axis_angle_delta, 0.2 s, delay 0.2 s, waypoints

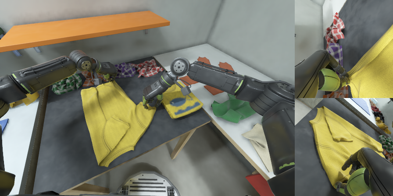R 429 -13 36, -1 3 -100, -25 97 3, 17, tips 15 25 124, 15 70 126, 6 44 74, -10 40 66, -21 39 59. L 615 221 41, 29 20 -93, -59 81 -1, 0, tips 14 -40 125, 17 -52 126, 6 -45 63, -10 -43 56, -22 -42 51. Base. Camera 101 2 472, 66 1 -75, 2 -100 0

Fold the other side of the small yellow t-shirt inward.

right position: 0.1 0.1 -1.3; rotation: 0.05 -0.03 1.00 10.7; gripper: 1.7; thumb: 0.0 0.0 0.0; index: 0.1 0.0 0.0; middle: 0.0 0.0 0.0; ring: 0.0 0.0 -0.1; little: 0.0 0.0 0.0
left position: 0.0 0.0 0.0; rotation: -0.72 0.69 0.06 0.5; gripper: 0.0; thumb: 0.6 -3.9 -2.2; index: 0.8 3.8 -2.3; middle: 0.0 0.1 0.1; ring: 0.0 0.0 0.0; little: 0.0 0.0 0.0
base: 0.0 0.0 0.0
